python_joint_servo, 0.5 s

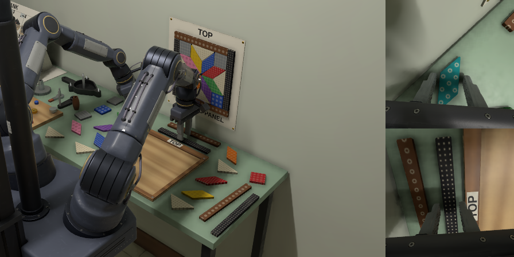R joints -24 66 -14 62 -7 59 111, 593 -29 32, 0 0 -100, -100 -1 0, 32. L joints 20 56 16 70 -17 40 -52, 646 234 21, 27 -31 -91, -74 -67 0, 46. Torso joints 494. Camera -583 -903 991, 69 49 -54, 61 -79 5
right.servo_j([-0.426, 1.154, -0.251, 1.081, -0.124, 1.030, 1.940])
right.gripper.move(0.032)
left.servo_j([0.340, 0.970, 0.275, 1.225, -0.297, 0.703, -0.902])
left.gripper.move(0.046)
torso.move(0.494)

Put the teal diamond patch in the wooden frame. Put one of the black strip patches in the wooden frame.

right.servo_j([-0.417, 1.176, -0.252, 1.085, -0.122, 1.000, 1.938])
left.servo_j([0.341, 0.974, 0.275, 1.222, -0.297, 0.702, -0.903])
left.gripper.move(0.030)
